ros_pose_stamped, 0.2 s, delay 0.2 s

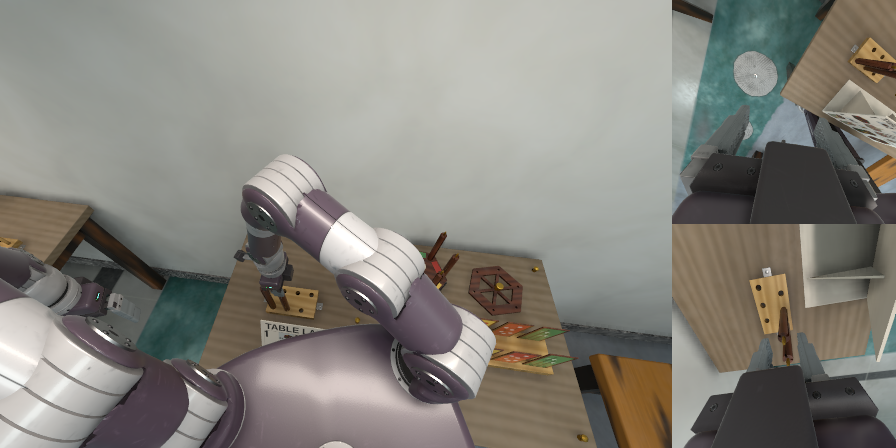R 353 77 244, 1 0 -100, -95 32 -1, 38. L 280 421 406, -1 -1 -100, 0 -100 1, 94. Base. Camera 12 -11 1019, 55 -12 -83, -21 -98 0
right_pose: {position: {x: 0.3527, y: 0.0768, z: 0.2444}, orientation: {x: -0.583, y: 0.812, z: -0.003, w: 0.002}}
right_gripper: {position: 0.0377}
left_pose: {position: {x: 0.2798, y: 0.4211, z: 0.4055}, orientation: {x: 1.000, y: 0.000, z: -0.004, w: 0.003}}
left_gripper: {position: 0.0940}
base: {forward: 0.0000, left: 0.0000, turn_left: 0.000}

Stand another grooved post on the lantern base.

right_pose: {position: {x: 0.3575, y: 0.0894, z: 0.2344}, orientation: {x: -0.562, y: 0.827, z: 0.000, w: 0.004}}
left_pose: {position: {x: 0.2799, y: 0.4207, z: 0.4056}, orientation: {x: 1.000, y: 0.000, z: -0.004, w: 0.003}}
base: {forward: 0.0002, left: 0.0001, turn_left: 0.000}
